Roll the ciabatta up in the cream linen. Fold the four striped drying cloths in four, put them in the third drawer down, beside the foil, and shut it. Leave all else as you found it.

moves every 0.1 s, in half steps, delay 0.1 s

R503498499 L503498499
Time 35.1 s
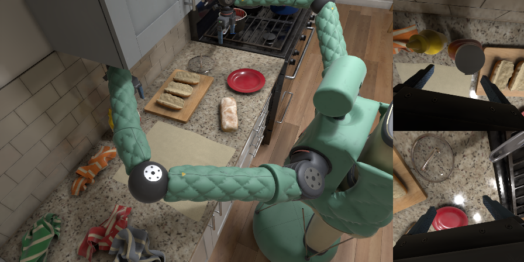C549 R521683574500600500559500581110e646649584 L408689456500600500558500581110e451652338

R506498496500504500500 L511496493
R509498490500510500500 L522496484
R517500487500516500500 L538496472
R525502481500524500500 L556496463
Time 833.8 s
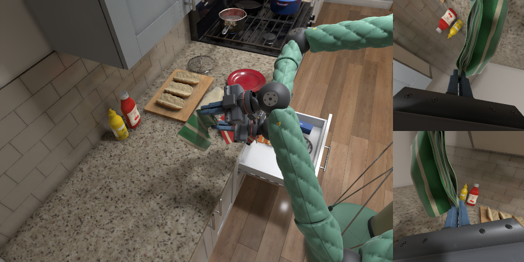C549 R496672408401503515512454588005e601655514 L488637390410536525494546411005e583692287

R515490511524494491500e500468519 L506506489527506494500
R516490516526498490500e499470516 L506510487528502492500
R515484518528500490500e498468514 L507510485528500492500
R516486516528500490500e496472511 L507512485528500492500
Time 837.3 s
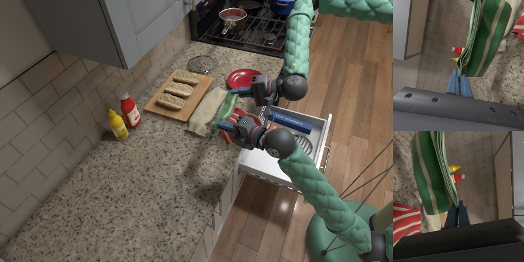C549 R520658441408526528476403509005e620620546 L504658404425525561525597492004e627724319

B478457455
B476453451
B474450448
B474450448
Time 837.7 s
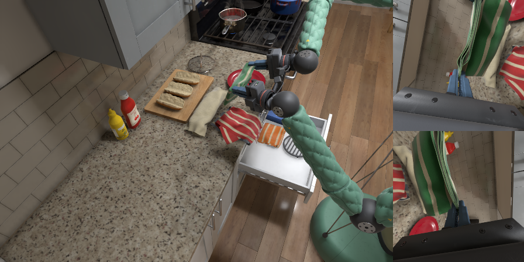C549 R544658486412526541477403513005e659620574 L524658451434525571523597488004e633724349

B475452449
B477456454
R495498490503500499500 B478458456
B482464463
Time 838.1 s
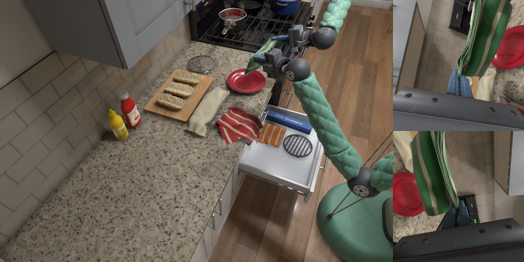C549 R577658527419526553479403516005e700620597 L551658496445525580521597485004e644724378

B486471469
B490479478
B494488488
hold
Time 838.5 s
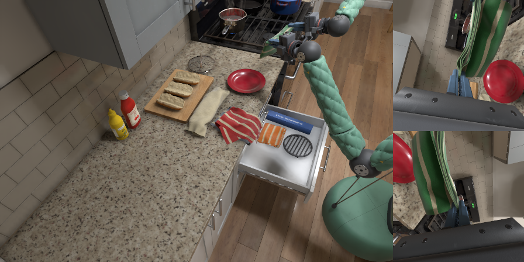C549 R597658548424526559480403517005e721620606 L569658519451525584520597483004e650724391

R498496493
hold
hold
hold
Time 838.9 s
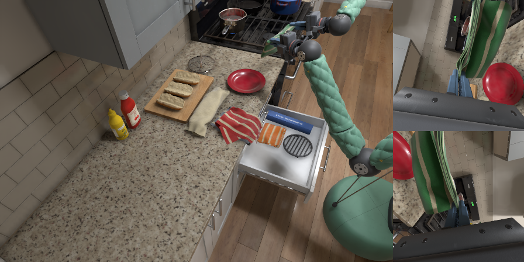C549 R596658548424526560480403517005e722620606 L568659518452525584520596483004e650724391

hold
hold
hold
hold
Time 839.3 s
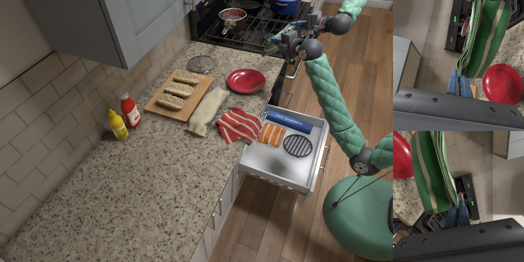C549 R597658549424526560480403517005e722620606 L569658519452525584520597483004e650724391

hold
hold
hold
R511504491500498500500 L512504489500498500500
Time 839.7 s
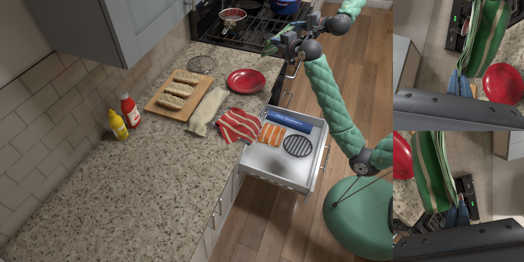C549 R597658548424526560480403517005e722620606 L568658519452525584520597483004e650724391

R517514480499496497500 L522514476499496497500
R524526470499494497500 L533528462499494497500
R532536460497492497500 L541538452497492497500e557524474
R535546457497492495500 L544548447497490495500e570526472
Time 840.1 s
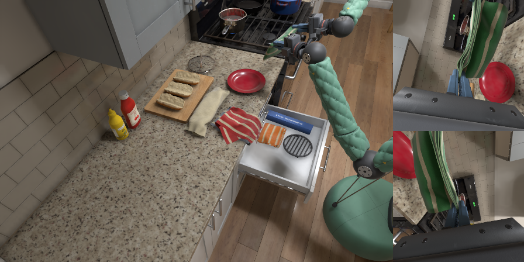C549 R601663544423528557478404518005e724623606 L574663513449526582522596482004e659729386

R532550458497490495500 L546550450497490495500e572524471
R529556463496490494500 L539554456497490497500e569522474
R524558472496490494500 L532558464495490496500e566518477
R517560478499492497500 L526560473497492497500e559512479
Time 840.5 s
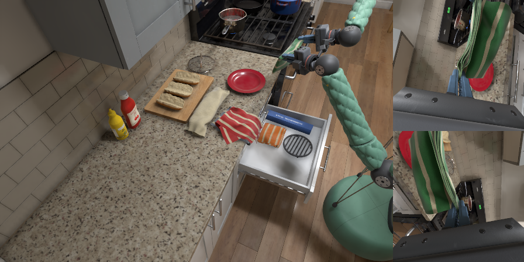C549 R608674536420532550473405519005e726629605 L583675503444530577526595482004e676734378

R512562483501494498500 L519564479499492497500
R511566487501494498500e502528494 L516566482501494498500
R510568488500494500500e502528492 L516570484502496501500
R510572488e499536489 L516574484502496501500
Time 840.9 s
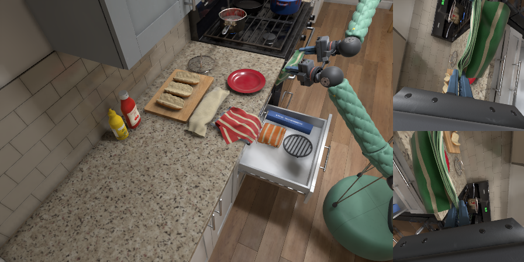C549 R610689533418533546472406518005e726636604 L587690499441532574528594482004e689736372

R507572490500496500500e498538487 L515574486500496500500
R507578490502496501500e500542487 L514580488500496500500
R507578492501496503500e498538487 L512576489501496503500
R507582492501496503500e496538486 L510582488501496503500
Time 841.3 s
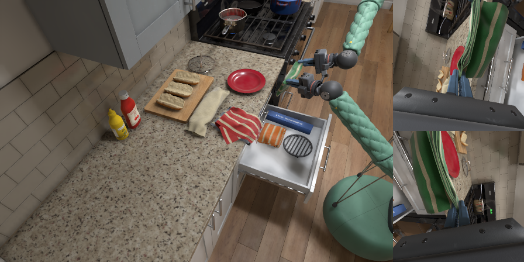C549 R612708531416532544472405516005e726645601 L590709497438531572528595484004e700736366

R506582494500496500500e497538484 L507582490502496501500
R504580493500496500500e495538484 L507580492502496501500
R502578492502496501500e493536483 L504578493502496501500
R502578494502496501500e492538480 L502578494501496503500
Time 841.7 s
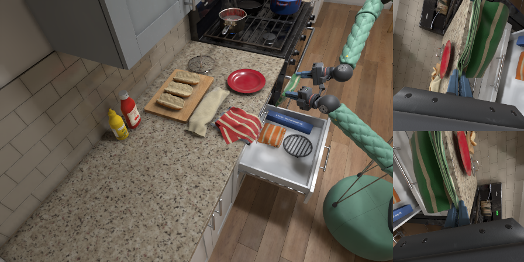C549 R612725530415531542473405516005e726653598 L592725495436529571527595485004e709736363

R501576496503498503500e490540478 L501576496
R499576497503498505500e487544475 L499576496503498505500
R498574499504500506500e488544473 L497574495504500506500
R499572497504500506500e486546470 L499574497504500506500
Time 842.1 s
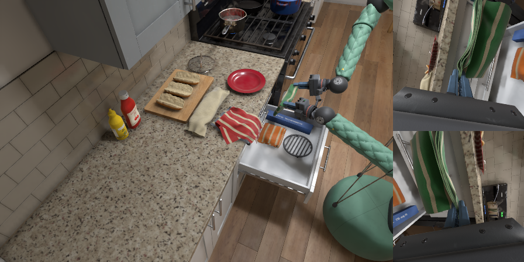C549 R612744530413527541476404513005e724662593 L591744495434526571524596487004e712736362

R499576497504500506500e485546468 L499576497504500508500
R496574499504500508500e483546467 L496576499504500508500
R496572499504500508500e484544465 L494572500504500506500
R496574501504500506500e484544463 L494572500503500505500
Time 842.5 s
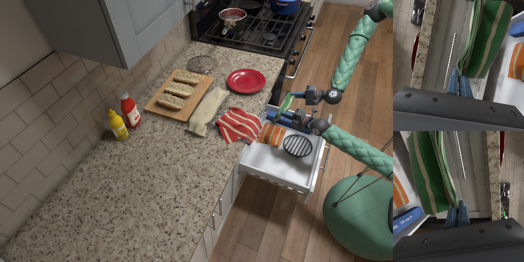C549 R611759530412522542481402511005e721673585 L591760495433521571519598490004e712736364

R493564502503500505500e484540465 L496564501503500505500
R496550499503500503500e486532472 L496550501503500505500
R498534499503500503500 L496534501
R501514498 L498514499
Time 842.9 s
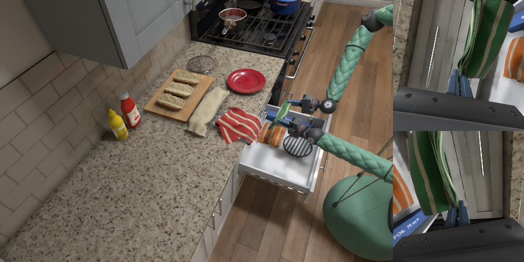C549 R610773531411518542484402508005e718680580 L589774496432517572515598491004e711736366

L501502498
R501496498 L501498498502500501500
hold
hold
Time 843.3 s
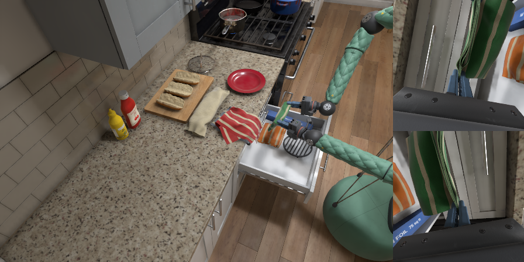C549 R610774531411517542485402508005e718680579 L589774496432516572515598492004e711736367

hold
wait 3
R502496501 L502496501
hold
hold
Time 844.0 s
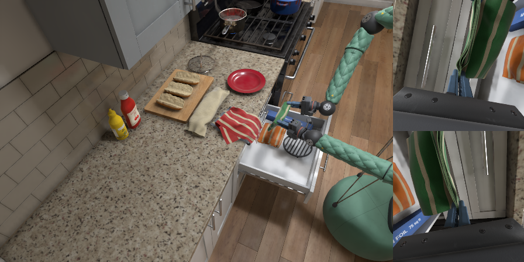C549 R610774531411517542485402508005e719680579 L589774496432516572515598492004e711736367

L501498498
hold
R501498498 L501498498
R498502499 L498502499
R497510501 L498510499501498503500
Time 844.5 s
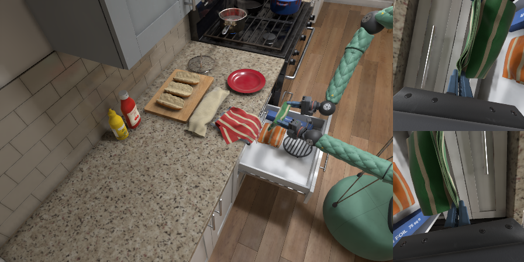C549 R610774531411517542485402508005e718680579 L589775496432516572515598492004e710737367

R495518503501498503500 L496518501
R492526504 L492526504501498503500
R490530505501500503500e484516478 L490530505
R490530505503500503500 L490532505501500503500
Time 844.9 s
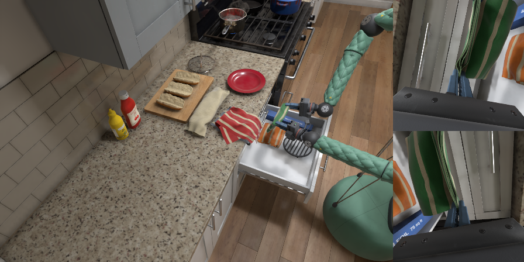C549 R608780533410516542486401508005e717683576 L587781497431515571514599493004e710737371

R487528506503498503500 L487528506503500503500
R487528508501498503500 L487526508503498503500
R485524508501498503500 L489526507501498503500
R485524508501500503500 L487524506501498503500
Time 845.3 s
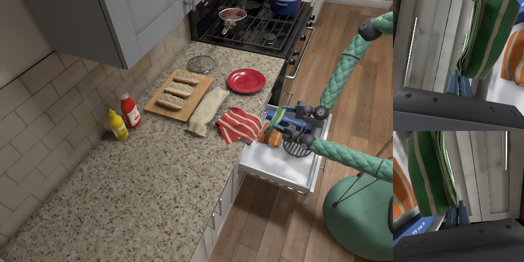C549 R605787535410513541488401506005e715687572 L585787499430512571511599494004e707736376

R484524512503498503500 L485522508501498503500
R482522511503496503500e478512476 L484522510501498503500
R480520510501496504500e476510478 L484524510501496504500
R475520513 L480520510503496505500
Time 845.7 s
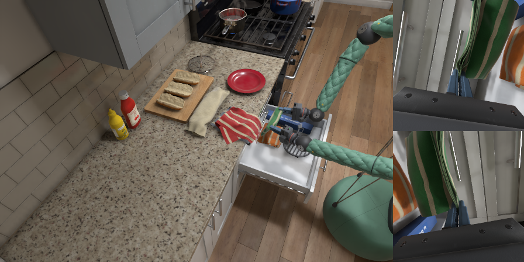C549 R601793538408510539491401505005e711689568 L581793502429510570509599495004e703736383

R475516513503498503500 L480516510503496503500
R475510513503496503500 L480512510501496503500
R476506515 L477508512
R474504515501498503500 L477504512501498503500
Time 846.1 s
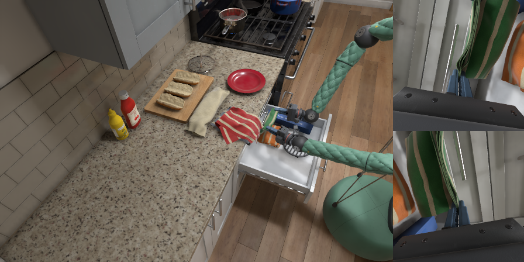C549 R595796541407508537493400504005e708691564 L576797505427508568507600496004e699735391

R479502508 L482500509
R486500506 L488500505502498501500
L493498502
R500496500502498501500 L498496499
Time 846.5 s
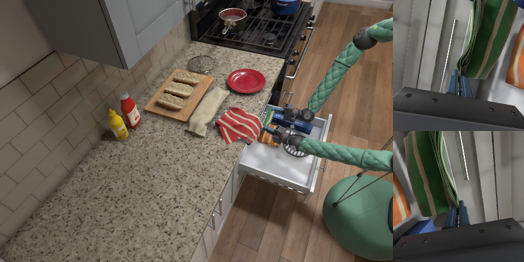C549 R591797543407507537494400503005e707692562 L573797507426506567506600497004e697735394

hold
hold
hold
hold
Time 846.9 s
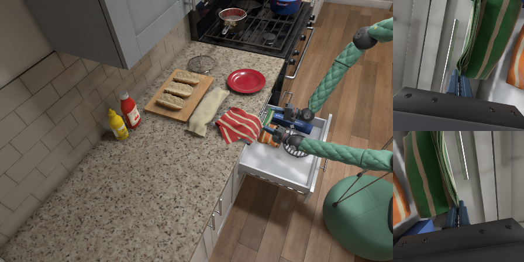C549 R591797543407507536494400503005e707692562 L573797507426506567506600497004e697735394

hold
hold
hold
hold
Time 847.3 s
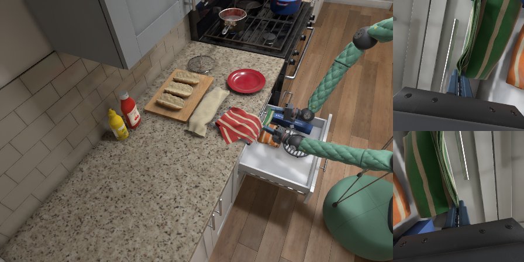C549 R591797543407507536494400503005e707692562 L573797507426506567506600497004e697735394

hold
hold
hold
R501502498 L501502498
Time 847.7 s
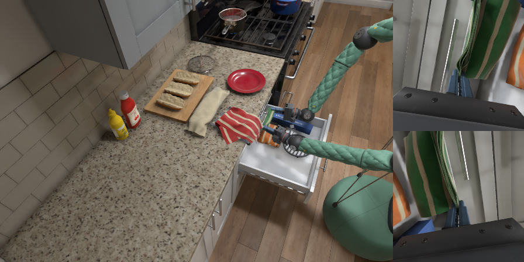C549 R591797543407507536494400503005e707692562 L573797507426506567506600497004e697735394

R501508498500500500500 L501508498
R503514499e487510481 L503516499500500500500
R503518499501502498500 L503520499499500497500
R501520498499502497500 L503522499
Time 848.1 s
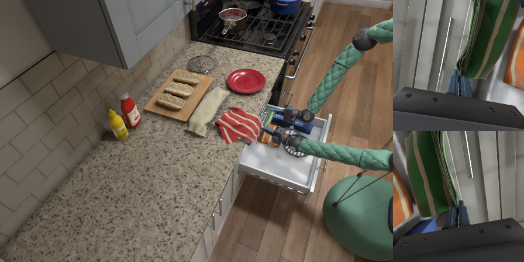C549 R592801543407507536493400503005e705693560 L573801507426507567507600497004e695735395

R505520497499500497500 L503520499499500497500
R509518497498500493500 L508518494498502493500
R516516490497502491500 L513514492497502491500
R521512488497502491500 L518514489497502491500
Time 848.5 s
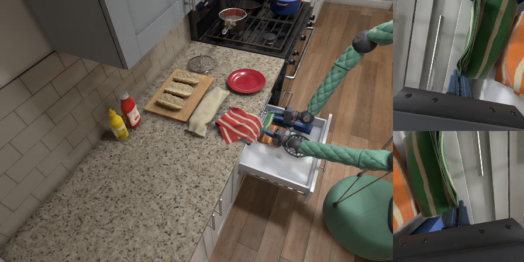C549 R594806542408514537488401506005e706695559 L575806506427513568512599494004e695735395

R526512485497502491500 L523514486497502491500
R525510487495502490500 L523512486495502490500
R524510485495500490500 L523510488495502490500
R523512486495500490500e501498503 L523514488495502488500
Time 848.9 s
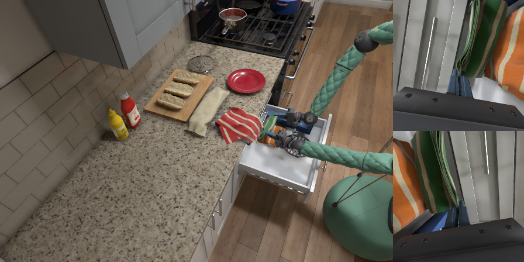C549 R599809540410521537481402509005e709695561 L580809503429520568519598490004e698735390

R523512486495502488500 L521514488495502488500
R523510486495502488500 L521512488495502488500
R524512485495502488500 L521512486495502488500
R523512486495502488500 L521512488495502488500
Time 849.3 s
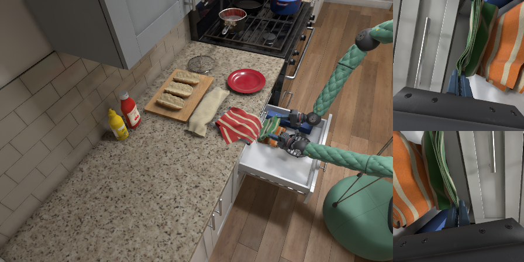C549 R604812536413531538472405514005e711694562 L585813501433530568528595486004e700736385

R521510486494502487500 L521514488495502488500
R523512488494502487500 L519512487494502487500
R523514488494502487500 L519514487493502489500
R523514488495502488500e498498499 L520514490495502488500
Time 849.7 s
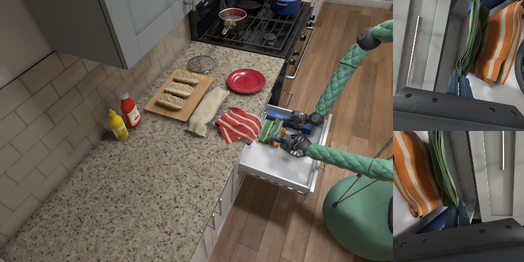C549 R608815534416540537465408519005e713694564 L588816499436538567535592481004e700736380

R521514488495502488500e496498499 L520514490495502488500
R521516486494502487500e498500499 L519518487494502487500
R521516488494502487500 L521520488494502487500
R520516490494502487500 L518518489494502487500
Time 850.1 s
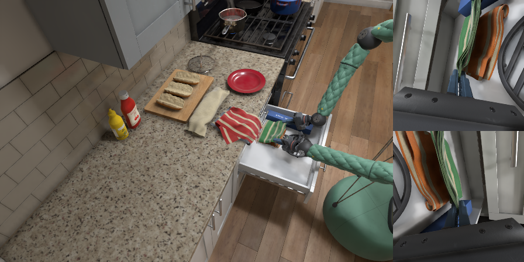C549 R613819532421548536457413523005e714693565 L592820496441546566543587477004e699737376

R518516489494500487500 L518516491494502487500
R513510492495500490500 L513510492495500490500
R508506494496500492500 L508508494498500493500
R506502496 L505502497
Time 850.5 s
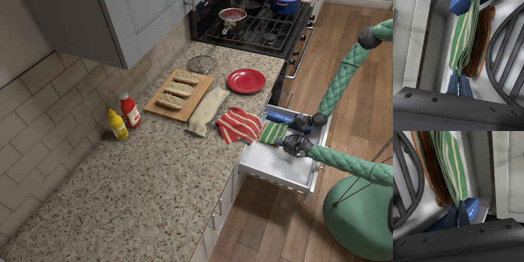C549 R616822530425556535451417527005e714693565 L595824495445553565549583474004e698737373

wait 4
L501498498
hold
R501496498502500501513 L501498498500500500513
hold
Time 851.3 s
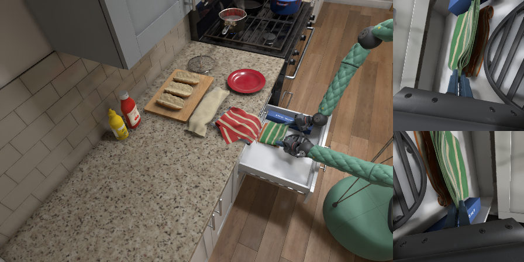C549 R616823530425556535451417526005e714693565 L595824495445553565549583474009e698737373

R501498498
hold
hold
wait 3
R506494496 L505494497
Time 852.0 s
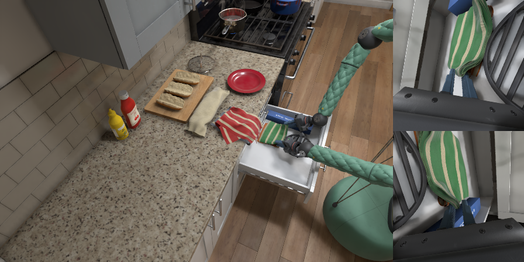C549 R616823530425556535451417526018e714693565 L595824495445553565549583474017e698737373

R511492493 L511492493
R516490488 L518492489
R521488486 L522490484
R526486483e504496506 L524484483
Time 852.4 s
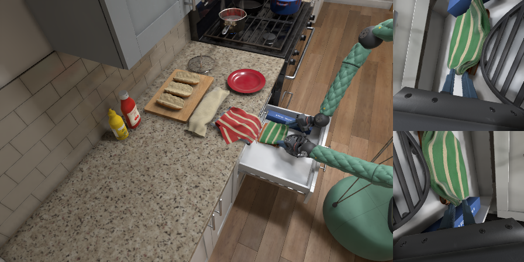C549 R620821528425556535451417526018e716693566 L599822492445553565549583474017e701737370

R526484483 L526482483
R524480485 L524480483e526500490
R523478486 L520480483
R518476485 L517476487
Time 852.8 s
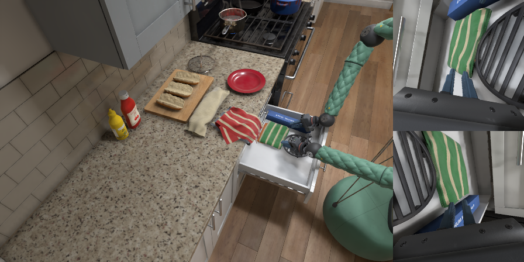C549 R625817524425556535451417526018e719692569 L604818489445553565549583474017e708736366

R512474489 L510474488
R509472492 L507474490
R506472494 L505472491
R504470493e496486511 L507470492
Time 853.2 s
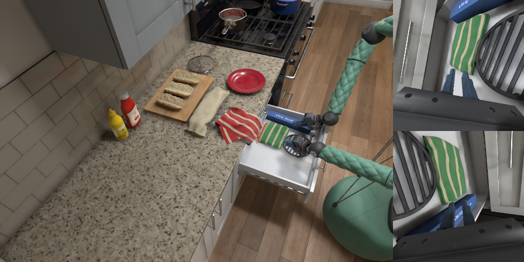C549 R627812523425556535451417526018e721690572 L606813487445553565549583474017e711736363

R504468493e496484513 L507470492
R506466494e500484515 L504466493
R506466494 L504464495
R502462494 L504462495
